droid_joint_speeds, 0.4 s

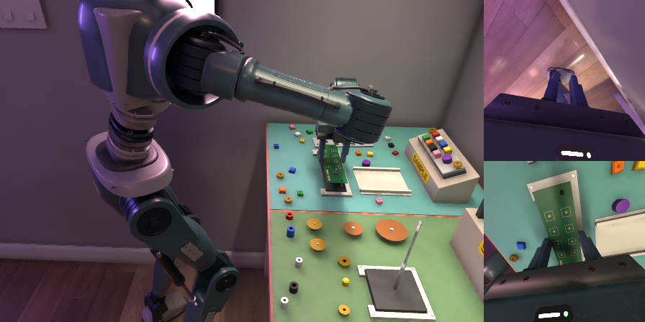R joints 72 48 -93 98 -104 76 -3, 456 -229 848, 0 0 -100, 82 -57 0, 53. L joints 7 1 147 28 164 23 138, -7 319 404, -3 -1 -100, 100 1 -3, 21. Torso joints 429. Base. Camera -250 -831 1454, 45 68 -57, 84 -54 1

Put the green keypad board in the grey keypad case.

[-0.02, -0.01, -0.01, -0.01, -0.01, -0.02, 0.00, 0.62, 0.00, 0.00, 0.00, 0.00, 0.00, 0.00, 0.00, 0.81, 0.000, 0.000, 0.000, 0.000]
